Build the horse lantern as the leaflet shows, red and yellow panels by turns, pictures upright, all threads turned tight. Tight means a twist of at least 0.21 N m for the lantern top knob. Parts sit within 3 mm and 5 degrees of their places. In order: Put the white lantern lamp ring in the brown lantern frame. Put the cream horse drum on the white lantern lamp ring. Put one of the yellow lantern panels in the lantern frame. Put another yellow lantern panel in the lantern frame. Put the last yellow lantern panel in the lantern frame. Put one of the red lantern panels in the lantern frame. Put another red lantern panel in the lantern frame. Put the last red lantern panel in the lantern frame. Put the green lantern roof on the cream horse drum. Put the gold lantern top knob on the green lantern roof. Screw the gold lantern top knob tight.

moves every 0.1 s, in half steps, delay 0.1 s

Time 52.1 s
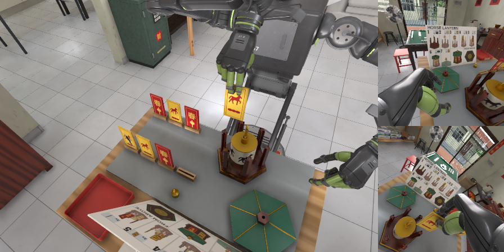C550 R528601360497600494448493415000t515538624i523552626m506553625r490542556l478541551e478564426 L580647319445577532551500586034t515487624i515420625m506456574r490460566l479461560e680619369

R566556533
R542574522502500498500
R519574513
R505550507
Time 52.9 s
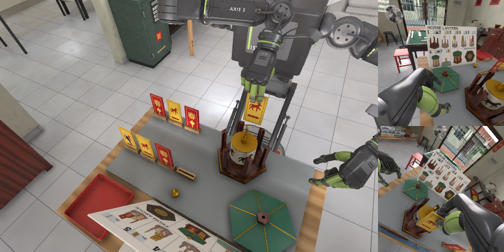C550 R544618367498600495448495415000t515538624i523552626m506553625r490542556l478541551e485568417 L579647319445577532551500586034t515487624i515420625m506456574r490460566l479461560e680618369

hold
R502502502496504501500
R504504503492506503500e515490496
R503502504494504501500
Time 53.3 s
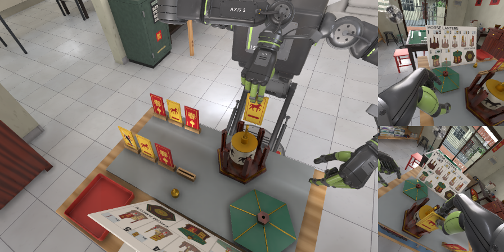C550 R544619367497600494447494415000t515538624i523552626m506553625r490542556l478541551e486568416 L580647319445577532551500586034t515487624i515420625m506456574r490460566l479461560e680619369

R501500504498502500500
R499502504
R497506504
R499508504
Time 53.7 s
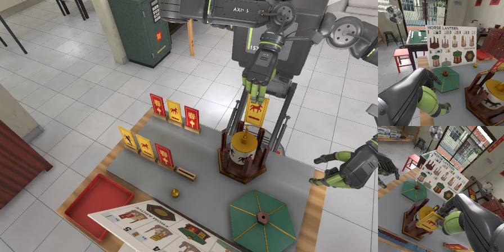C550 R545620367496600492445491417000t515538624i523552626m506553625r490542556l478541551e487567416 L580647319445577532551500586034t515487624i515420625m506456574r490460566l479461560e680619369

R500508502
R500508502
R499508504
R499506504
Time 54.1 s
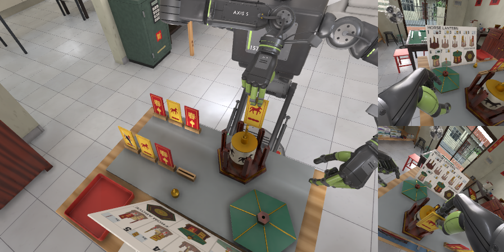C550 R545622367496600492445491417000t515538624i523552626m506553625r490542556l478541551e487569416 L580647319445577532551500586034t515487624i515420625m506456574r490460566l479461560e680619369

hold
hold
hold
R500526502
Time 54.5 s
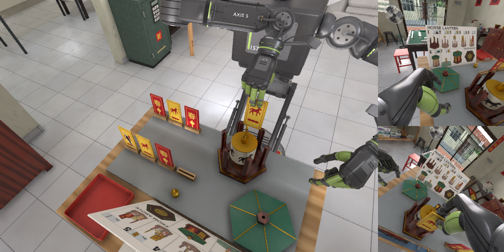C550 R545623367496600492445491417000t515538624i523552626m506553625r490542556l478541551e487569415 L580647319445577532551500586034t515487624i515420625m506456574r490460566l479461560e680619369

R498558502
R498578502
R498582502
R500576502e504536482
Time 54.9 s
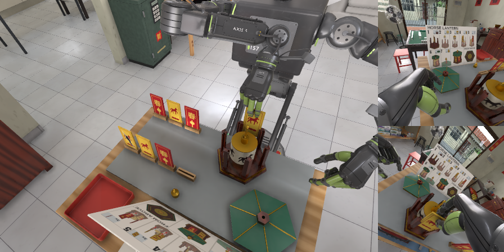C550 R544636366496600492445491417000t515538624i523552626m506553625r490542556l478541551e487575412 L580647319445577532551500586034t515487624i515420625m506456574r490460566l479461560e680619369

R499562504500500498500
R499542504
R499528504500500500500
R500514502
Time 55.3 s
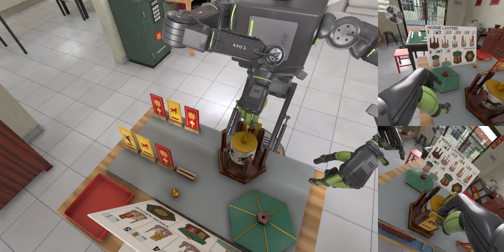C550 R544648367497600492445492417000t515538624i523552626m506553625r490542556l478541551e487582410 L580647319445577532551500586034t515487624i515420625m506456574r490460566l479461560e680619369

hold
hold
R498504502
R498508502
hold
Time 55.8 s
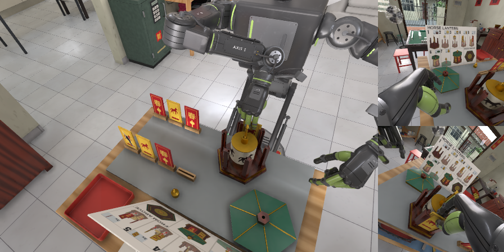C550 R544649366497600492445491417000t514538624i523552626m506553625r490542556l478541551e488583409 L580647319445577532551500586034t515487624i515420625m506456574r490460566l479461560e680619369

hold
R499500504
hold
Rt501507498i499495498m500497499
Rt500502499i500498499m500499499
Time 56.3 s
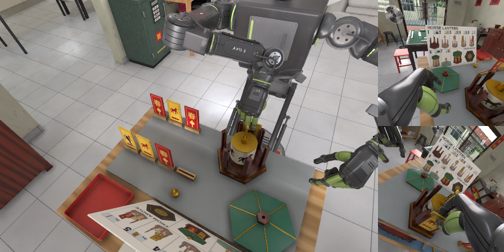C550 R544650366497600492445491417000t514538624i523552626m507553625r490542556l478541551e488584409 L580647319445577532551500586034t515487624i515420625m506456574r490460566l479461560e680619369

R499498504t500499500i500501500m500501500
Rt500497500i500503500m500503500
R500490502t500495500i500505500m500505500
R500466502t500485500i500516500m500514500r500500503l500500503
R494442503t501490501r500499504l500499503
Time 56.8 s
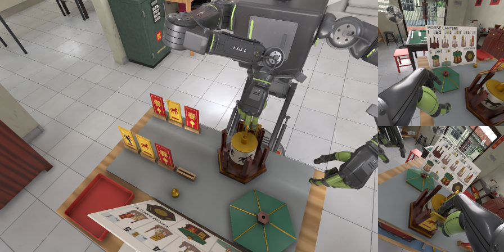C550 R544649366497600492445492417008t514534624i523556625m507557625r490542556l478541551e488584409 L580647319445577532551500586034t515487624i515420625m506456574r490460566l479461560e680619369

R469436502i500510500r500498507l501498506
R439440500502500500500l500499503e452466546
R415458499r500500503e436478560
R404476497r500500502l500500502e429496565
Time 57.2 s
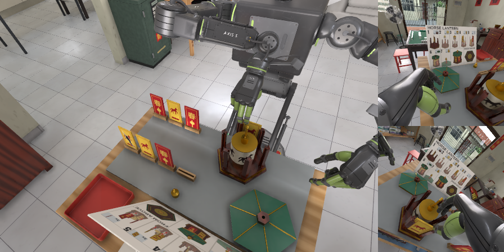C550 R536636366496600493445492417029t515525625i523569626m507569625r490540563l478540556e481577415 L580647319445577532551500586034t515487624i515420625m506456574r490460566l479461560e680619369

R397488499500498498500r500500502e430506571
R396490496
R395494498502500500500r500500501l500500502
R397498499502500500500r500500501
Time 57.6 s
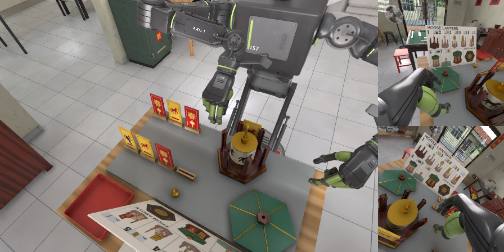C550 R513634365498600493446493416029t515525625i523569626m507569625r490541565l478540558e466577431 L579647319445577532551500586034t515487624i515420625m506456574r490460566l479461560e680619369

R398500497
R396502496500500500500l501499501
R395504498e470518561
R397504499502498500500e477512555
